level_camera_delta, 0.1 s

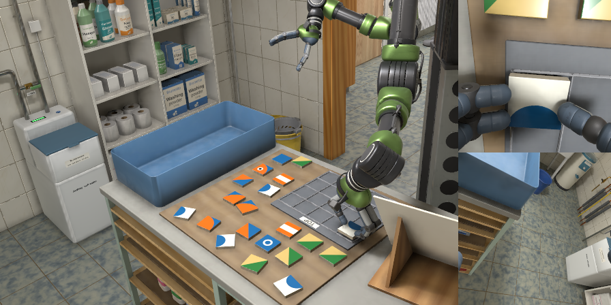R 158 587 1819, -79 50 -34, -60 -58 55, 126, tips 0 -75 146, 12 74 147, -12 74 147. L 229 783 985, -1 100 1, -60 -2 80, 36, tips 0 27 129, 12 -26 131, -12 -26 131. Base. Camera 815, -5 48 88, 100 10 0

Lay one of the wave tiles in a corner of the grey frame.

Rt500500500i500500500m500500500 L500500501500500500485t500493497i500505498m500506498 B500500500
